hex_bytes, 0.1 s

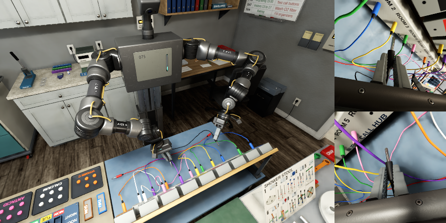R -2 787 523, 42 90 -10, -91 41 -11, 12. L 278 713 612, -28 86 -43, -50 -52 -69, 13. Base. Camera 944, -1 64 77, 100 1 0

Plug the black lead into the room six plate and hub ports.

8C77EC8A67F88067A3FFF8D786087F7B381D871FF5800800800
